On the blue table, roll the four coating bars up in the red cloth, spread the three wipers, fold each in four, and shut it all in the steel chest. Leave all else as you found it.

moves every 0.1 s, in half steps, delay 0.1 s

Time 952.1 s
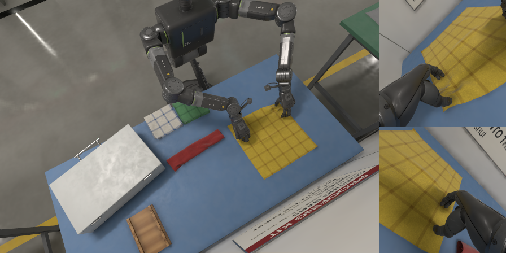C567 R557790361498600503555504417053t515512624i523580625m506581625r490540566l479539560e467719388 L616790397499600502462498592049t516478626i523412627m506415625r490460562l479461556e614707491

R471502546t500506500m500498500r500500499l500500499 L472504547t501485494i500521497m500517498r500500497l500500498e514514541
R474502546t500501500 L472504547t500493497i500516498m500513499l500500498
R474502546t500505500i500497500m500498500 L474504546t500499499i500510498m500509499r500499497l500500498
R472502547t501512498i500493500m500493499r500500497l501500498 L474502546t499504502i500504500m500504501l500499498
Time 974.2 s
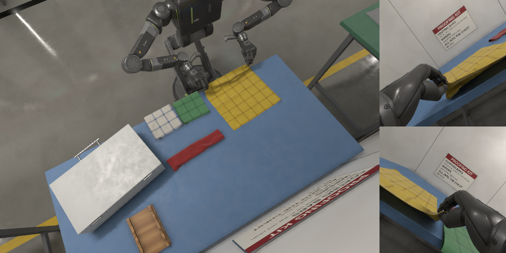C567 R511779428540579454546439435000t516546622i523556625m505552623r490543556l478542551e411729438 L579779470519579442468561573000t519452621i525441626m505452622r489457556l478458551e629732552

R518458473514500512500 L519458474516500506500
R518460473515500510500 L519462474516500509500
R519464472515500510500 L521464473516500509500
R518470470513500509500e513458491 L522468471516500506500e504458495
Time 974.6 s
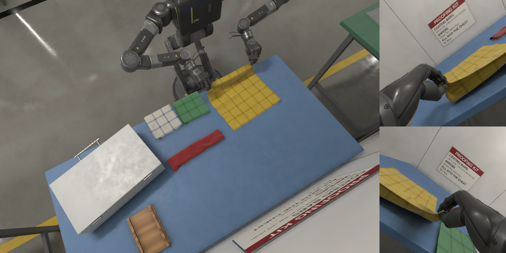C567 R514771423533586462550450430000t516546622i523556625m505552623r490543556l478542551e412721436 L583772465515586452465550579000t519452621i525441626m505452622r489457556l478458551e631723552

R518474470513500509500 L520474470516500506500e502460491
R519474469515500510500 L520476470515500507500e499462489
R519476469515500510500 L520476470515500507500
R519476469512500510500 L522476469516500506500
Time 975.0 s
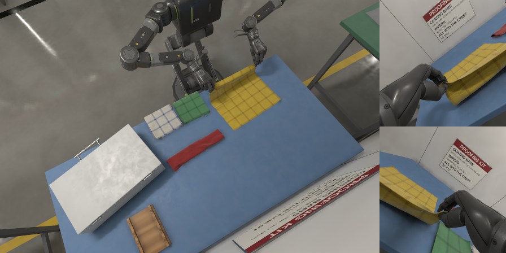C567 R518766417527592472554461425000t516546622i523556625m505552623r490543556l478542551e416713434 L587767460511592462463539584000t519451621i525441626m505452622r489457556l478458551e631715551

R520476467512500510500 L522476469516500506500
R522480466515500510500 L522480469516498506500
R521484463515502510500 L523484464516498509500
R524488460515500510500 L526488461516500509500
